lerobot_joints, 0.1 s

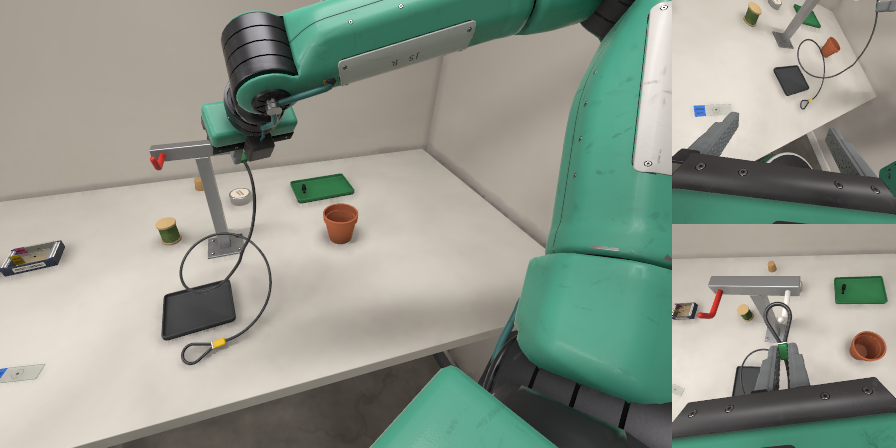R joints -24 135 42 123 -96 62 82, 573 -266 283, 68 -13 -72, -19 -98 0, 12. L joints 48 43 -23 111 -80 83 4, 559 169 184, 13 -81 -57, -79 -44 44, 110. Torso joints 515. Base. Head -42 37. Camera 119 -58 501, 60 -53 -60, -67 -75 0
{"right_j1.pos": -24.1, "right_j2.pos": 135.0, "right_j3.pos": 41.9, "right_j4.pos": 123.5, "right_j5.pos": -96.2, "right_j6.pos": 62.1, "right_j7.pos": 82.2, "right_grip.pos": 10, "left_j1.pos": 48.2, "left_j2.pos": 43.2, "left_j3.pos": -23.3, "left_j4.pos": 111.3, "left_j5.pos": -80.0, "left_j6.pos": 82.6, "left_j7.pos": 3.7, "left_grip.pos": 100, "t1.pos": 514.8, "forward.pos": 0.0, "left.pos": 0.0, "turn_left.pos": 0.0, "pan.pos": -41.7, "tilt.pos": 36.5}

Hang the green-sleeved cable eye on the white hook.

{"right_j1.pos": -24.3, "right_j2.pos": 135.1, "right_j3.pos": 41.9, "right_j4.pos": 123.5, "right_j5.pos": -96.3, "right_j6.pos": 62.1, "right_j7.pos": 82.4, "right_grip.pos": 0, "left_j1.pos": 48.2, "left_j2.pos": 43.2, "left_j3.pos": -23.3, "left_j4.pos": 111.3, "left_j5.pos": -80.0, "left_j6.pos": 82.7, "left_j7.pos": 3.7, "left_grip.pos": 100, "t1.pos": 514.8, "forward.pos": 0.0, "left.pos": 0.0, "turn_left.pos": 0.0, "pan.pos": -41.7, "tilt.pos": 36.5}
